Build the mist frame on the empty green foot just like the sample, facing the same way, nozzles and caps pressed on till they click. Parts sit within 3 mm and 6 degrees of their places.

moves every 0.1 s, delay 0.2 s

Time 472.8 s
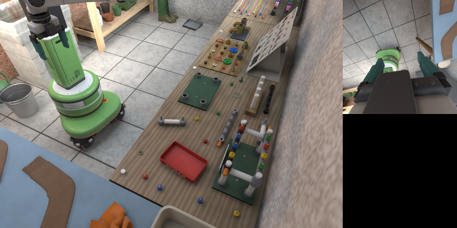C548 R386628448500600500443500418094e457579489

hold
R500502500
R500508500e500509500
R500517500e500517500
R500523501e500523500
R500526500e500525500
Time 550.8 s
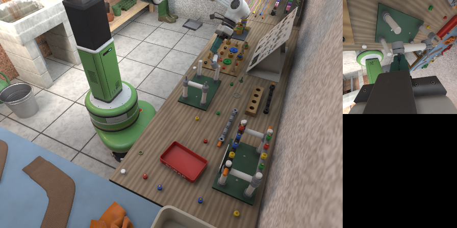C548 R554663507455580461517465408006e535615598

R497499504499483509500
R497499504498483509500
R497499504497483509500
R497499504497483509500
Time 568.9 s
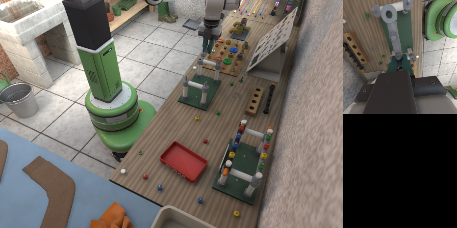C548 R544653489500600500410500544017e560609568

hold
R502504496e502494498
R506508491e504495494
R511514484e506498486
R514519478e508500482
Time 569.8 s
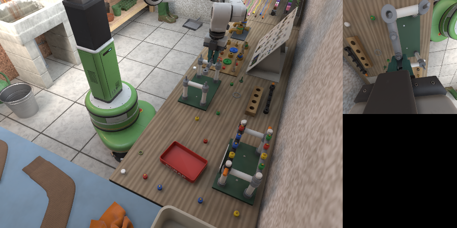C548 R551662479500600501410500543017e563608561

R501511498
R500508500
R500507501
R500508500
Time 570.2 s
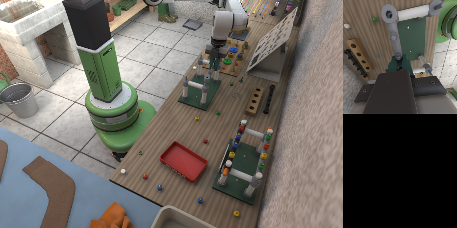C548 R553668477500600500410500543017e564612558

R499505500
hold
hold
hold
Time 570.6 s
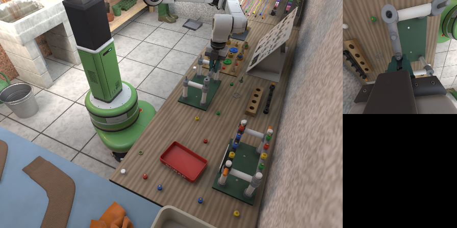C548 R553671477500600500410500543017e563614558

R500503500
R500506500
R500509500
R500510500
R500510500
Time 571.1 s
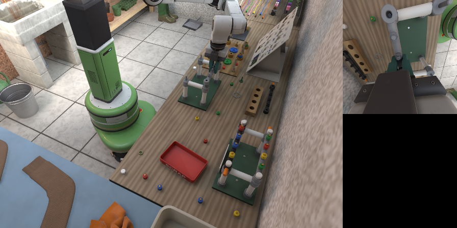C548 R553673477500600500410500544017e563614558

R500508500
R500504500
hold
hold
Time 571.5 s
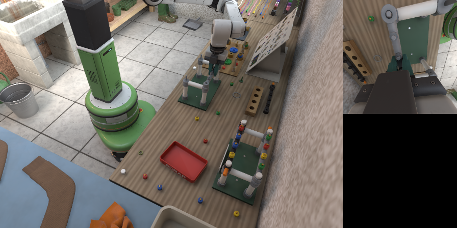C548 R553676477500600500410500543017e562617559

R500501500500500500513
hold
hold
hold
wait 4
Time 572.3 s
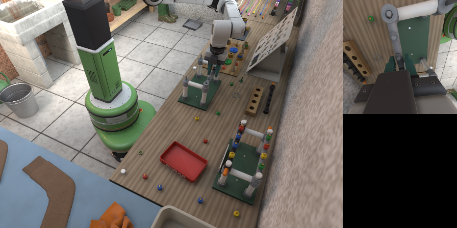C548 R553677477500600500410500543030e562617558

R499496500
R499490500
R501480500500499500500
R503468500500496500500
R506465499500492500500e504480499
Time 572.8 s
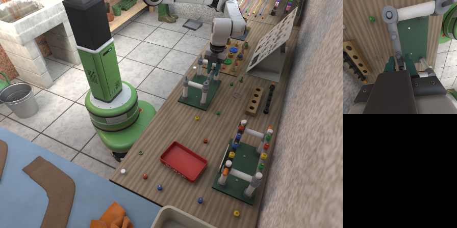C548 R553674477500600500410500543030e563616559

R511472498500487501500e503483499
R515482498500482501500
R516491498500481501500
R515497498499481501500
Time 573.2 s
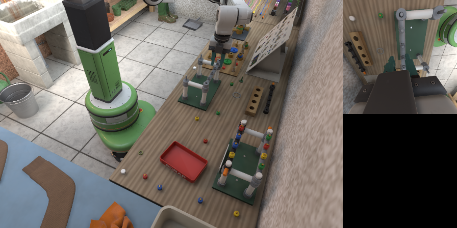C548 R556661476500600500404500529030e564609558

R515501498499480501500
R516504498500480501500
R516505498500481501500
R516507498500481500500e500502499
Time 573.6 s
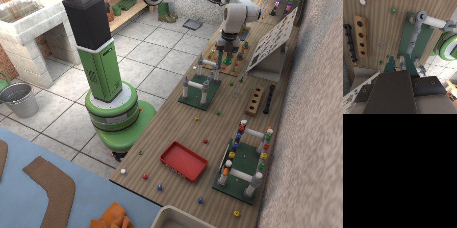C548 R563660476498600499400498500030e564609558

R516507498500481500500
R515508497500481501500
R515508498499481501500
R516508498499481500500
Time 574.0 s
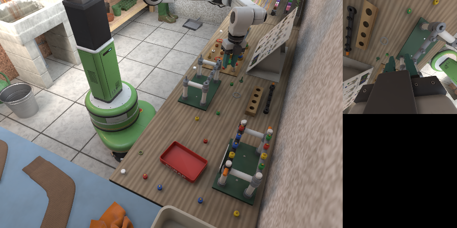C548 R571664474497600498405497469030e564612557

R516508498500481500500
R516508498500481501500
R516508498499480501500e500503498
R516508498499480500500
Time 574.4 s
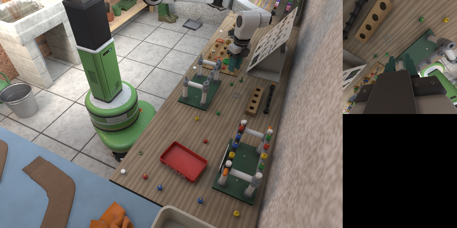C548 R577667474497600497416496447030e564614557

R516508498500481500500
R516508498500481500500
R516508497499481500500
R516507497499481500500
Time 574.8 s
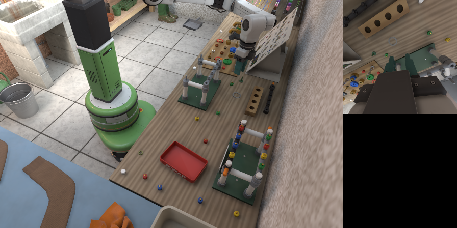C548 R584670473497600495435495425030e564616555

R516507498499481500500
R516508498499481500500
R516508498499481500500e500503497
R516508498499481500500
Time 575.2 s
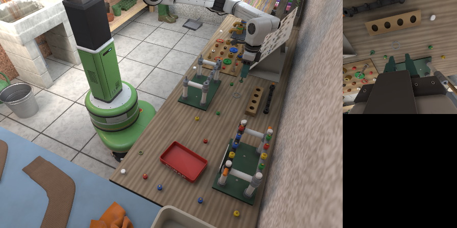C548 R591674472498600493459493409030e563619553

R516508498499481500500
R516508498499481500500
R516508498499480500500
R516508498499480500500
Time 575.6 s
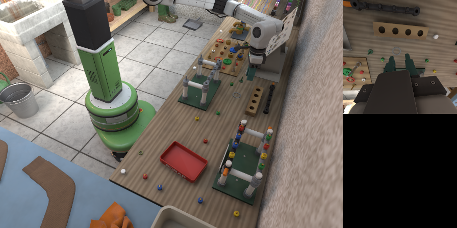C548 R598678471500600492486492401030e564621551

R516508497499481500500
R516507498499481499500e502501493
R516508498499481499500
R517508498499481499500
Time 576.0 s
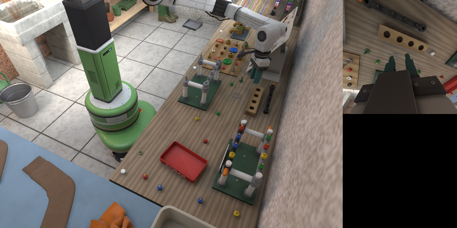C548 R605681470502600491515490402030e564624548

R516508498499481500500
R516507498499481500500
R516507498499481499500
R517508498500481499500
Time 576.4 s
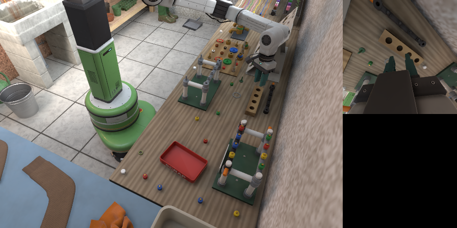C548 R613685469506599491545489412030e564625544

R517508498499481499500e502499489
R517508499499480499500
R516507499499481499500
R516508498499481500500
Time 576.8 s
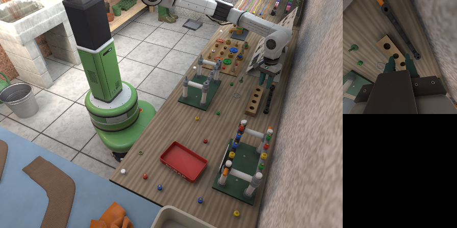C548 R619688469509599492566488426030e564626540

R516508498499481500500
R515507499499482499500
R512506499499486499500
R508504500500490499500
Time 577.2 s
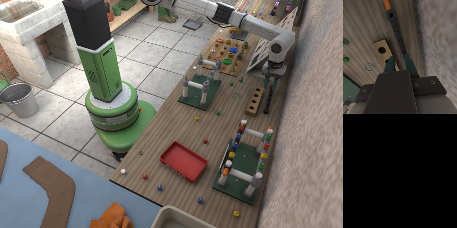C548 R626692468511599493584487447030e565626534

R504501499500495500500
R501500499500498500500
R500500500
R500500500
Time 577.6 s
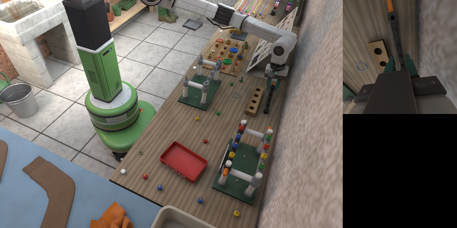C548 R629693468512599494590486458030e565627531

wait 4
R500504500
R500510500
R500517499
R501521499
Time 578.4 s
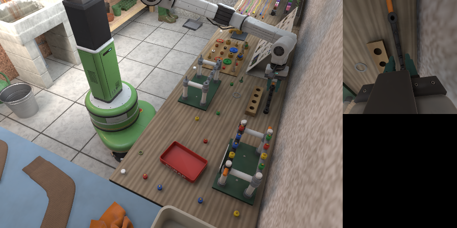C548 R629694468513599494590486458030e565627530

R502524498
R503523499
R502518499
R501512499
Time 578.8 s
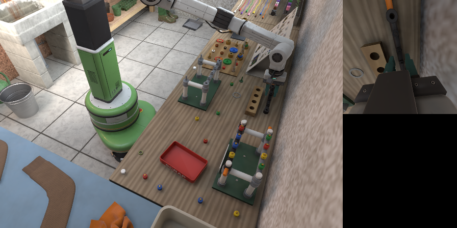C548 R630703467512599494590486458030e564631527

R501506500
R500502500
R500500500
hold
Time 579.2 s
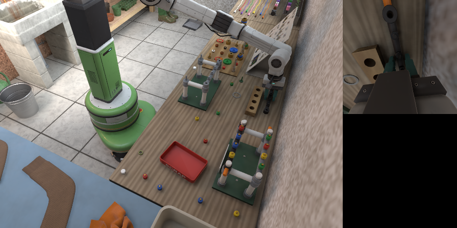C548 R631709467512599494590486458030e563633524

hold
hold
R500500500500500500494
hold
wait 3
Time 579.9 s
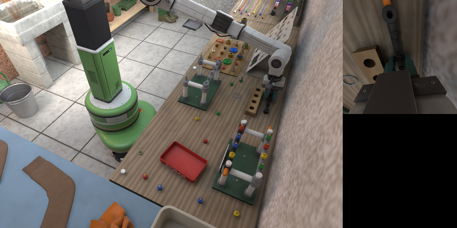C548 R631709467512599494590486458030e563633524

R500499500500500500494
Re501497501
R500499500500500500494
hold
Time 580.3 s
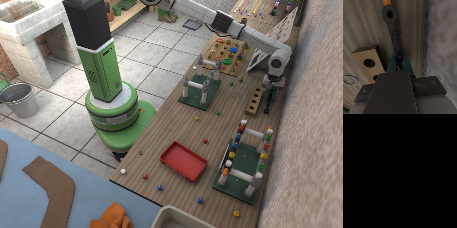C548 R631709467512599494590486458018e563633524

R499500500500500500494
R499499500
R500493500
R500484500
R500470500
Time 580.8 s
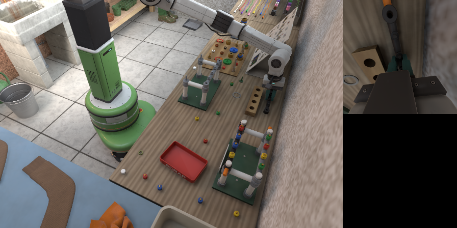C548 R631708467512599494590486458017e563632524

R499458500500501500500
R498449501500502500500e508477515
R494447502500505500500e508475517
R488448504500510500500
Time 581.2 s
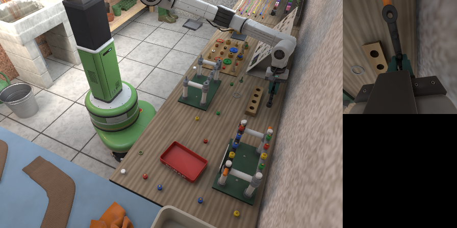C548 R630694467513599494589486458017e565628528

R482454505500515501500
R479463506500518501500
R477473506500520501500
R477480506500520500500
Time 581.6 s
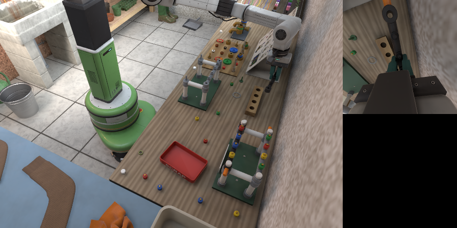C548 R625674468512599492581486443017e567619537

R477485506500519500500e498495519
R477488506500519501500e497496518
R477490506500520501500e497498516
R477492506500520500500e496500516
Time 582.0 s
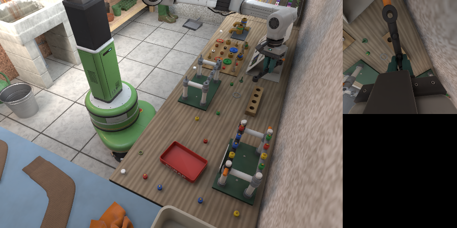C548 R615666471509599489562486423017e566617546

R477494507500519500500e496501515
R477495506500519501500e496501513
R477496506500520501500e496501512
R477496507500520500500
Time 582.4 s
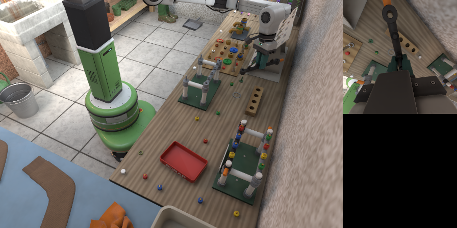C548 R605663474506599487537486408017e564617553

R477496507500519500500
R477496507500519500500
R476496506500519500500
R477496507500519500500
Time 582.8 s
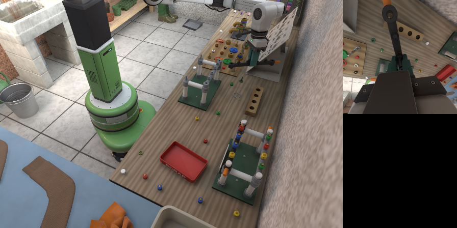C548 R596661476502599486509486401017e562617559

R477496507500519501500e497497509
R477496507500519501500
R477496506500520500500
R477496507500520500500
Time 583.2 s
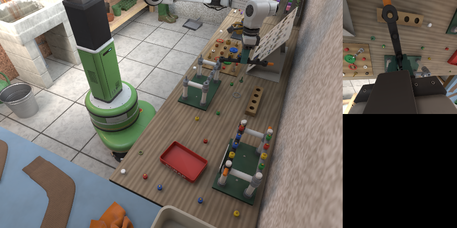C548 R586660479497599486481486403017e560618563

R477496507500519500500
R477496507500519500500
R477496507501519500500
R477496507501519501500e498496506
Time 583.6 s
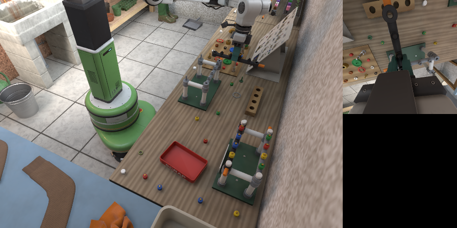C548 R576658482494599487453486413017e559618567

R477495507500519501500e498496506
R477495507500520500500e498498505
R477496508500520500500e498496505
R478496507500519500500e499485508
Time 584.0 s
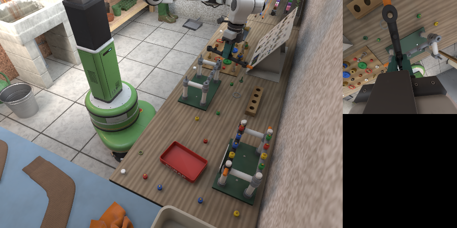C548 R566656485490599490431486429017e557617570

R478496507500519500500e500482507
R477496507500519501500e499489506
R477496508500519501500
R478496508500519500500
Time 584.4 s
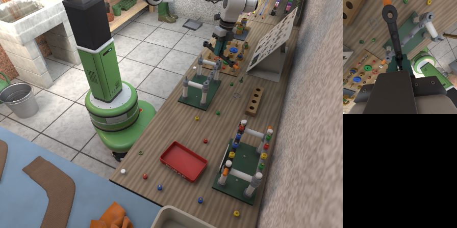C548 R556655488488599494413487452017e557612573

R478496507500520500500
R477496507500520500500e500493503
R477496507500519500500e501488502
R478496508500519500500e501490500
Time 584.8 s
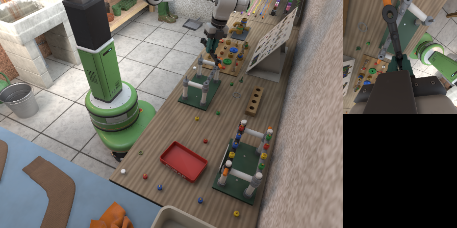C548 R547654491487599497403486479017e556611574

R478496507500519501500
R478495507500519501500
R478496507500519500500
R477496508500520500500
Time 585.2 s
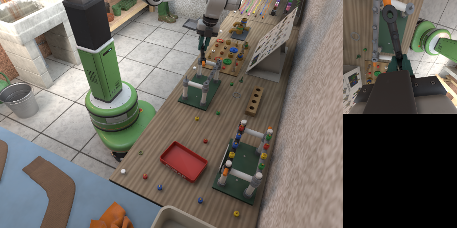C548 R537652494486599501401486507017e557608575

R478496507500519500500e502505494
R482497506500516500500e502507493
R487498505500512500500
R492498503500507500500
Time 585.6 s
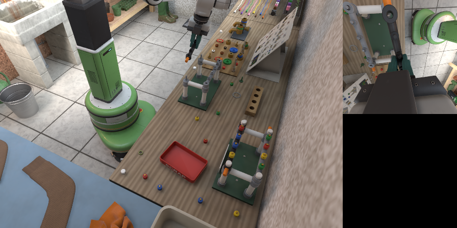C548 R528650497487599505407487535017e557608573

hold
R499500500
R499500500
hold
hold
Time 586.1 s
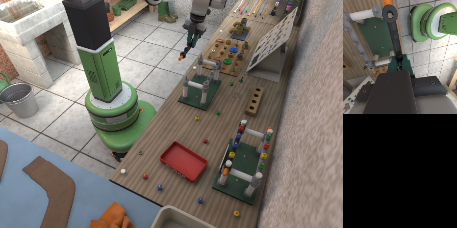C548 R525650498488599506411487543017e558609571

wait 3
R502503497e501497496
R504509492e503496493
R507517486e505496488
R509522481e507499486
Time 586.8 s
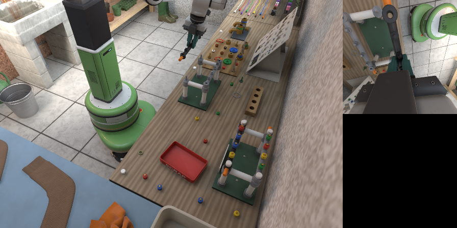C548 R525651498488599506410487543017e558609571

R509524480
R508523483500500499500
R505520489
R503516495
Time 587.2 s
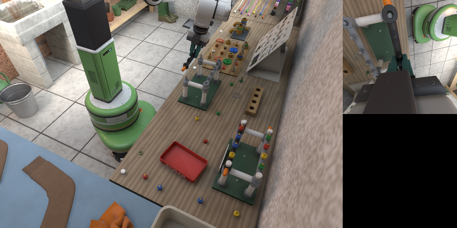C548 R529661490488599506411486543017e561609565

R500511498
R500508500
R500507500
R500507500
